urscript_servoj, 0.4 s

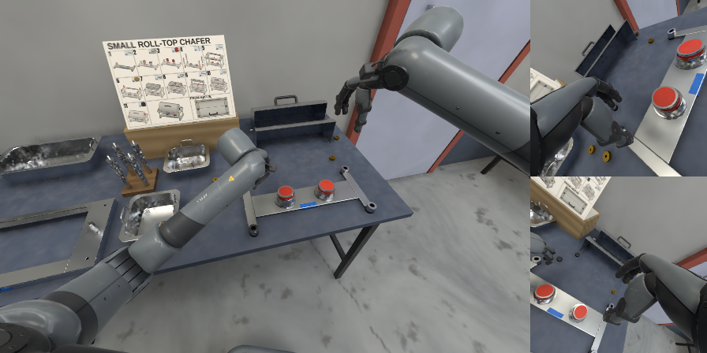R joints 67 63 -45 107 70 -77 37, 640 -151 325, 1 0 -100, 95 32 1, 69, tips 17 4 124, 27 89 125, 6 89 125, -13 40 66. L joints 30 24 -33 107 17 -84 35, 603 85 116, 2 1 -100, -98 20 -1, 64, tips 17 -7 124, 27 -87 125, 6 -87 124, -13 -40 66. Torso joints 626. Base. Camera 131 10 603, 70 8 -71, 12 -99 0
servoj([1.1733, 1.0946, -0.7879, 1.8593, 1.2179, -1.3375, 0.6478]) # right
rq_move(73) # right
set_thumb([0.017, 0.004, 0.124]) # right
set_index([0.027, 0.089, 0.125]) # right
set_middle([0.006, 0.089, 0.125]) # right
set_ring([-0.013, 0.040, 0.066]) # right
servoj([0.5158, 0.4195, -0.5739, 1.8713, 0.2895, -1.4650, 0.6055]) # left
rq_move(84) # left
set_thumb([0.017, -0.007, 0.124]) # left
set_index([0.027, -0.087, 0.125]) # left
set_middle([0.006, -0.087, 0.124]) # left
set_ring([-0.013, -0.040, 0.066]) # left
set_torso([0.626])
set_base([0.000, 0.000, 0.0000])

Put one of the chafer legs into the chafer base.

rq_move(74) # right
set_thumb([0.017, 0.005, 0.124]) # right
set_ring([-0.013, 0.041, 0.066]) # right
servoj([0.4718, 0.5544, -0.3862, 1.9064, 0.4537, -1.4651, 0.4549]) # left
rq_move(107) # left
set_thumb([0.017, -0.010, 0.124]) # left
set_index([0.027, -0.084, 0.125]) # left
set_middle([0.006, -0.084, 0.124]) # left
set_ring([-0.013, -0.040, 0.067]) # left
set_base([0.000, 0.000, -0.0002])
